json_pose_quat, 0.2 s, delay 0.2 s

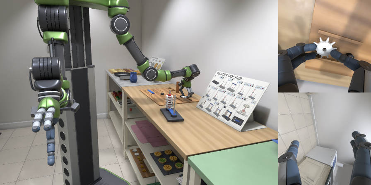R 533 -535 228, 74 -51 -45, 37 -25 89, 126, tips 0 -75 146, 12 74 147, -12 74 147. L 363 678 35, 0 0 -100, -92 40 0, 30, tips 0 21 129, 12 -26 130, -12 -27 131. Base. Camera 976 -742 482, -58 77 -26, 80 61 1
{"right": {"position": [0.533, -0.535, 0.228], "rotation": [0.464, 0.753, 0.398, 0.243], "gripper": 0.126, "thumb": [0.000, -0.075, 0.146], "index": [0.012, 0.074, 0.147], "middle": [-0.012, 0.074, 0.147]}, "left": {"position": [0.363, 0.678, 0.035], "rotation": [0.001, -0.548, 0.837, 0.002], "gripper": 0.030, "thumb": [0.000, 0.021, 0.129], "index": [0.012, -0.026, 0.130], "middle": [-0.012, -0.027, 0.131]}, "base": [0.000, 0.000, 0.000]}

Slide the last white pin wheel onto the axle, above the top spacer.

{"right": {"position": [0.533, -0.536, 0.227], "rotation": [0.463, 0.754, 0.398, 0.243]}, "left": {"position": [0.369, 0.613, 0.078], "rotation": [0.000, -0.409, 0.912, 0.010], "gripper": 0.015, "thumb": [0.000, 0.019, 0.128], "index": [0.012, -0.023, 0.130], "middle": [-0.012, -0.023, 0.130]}}
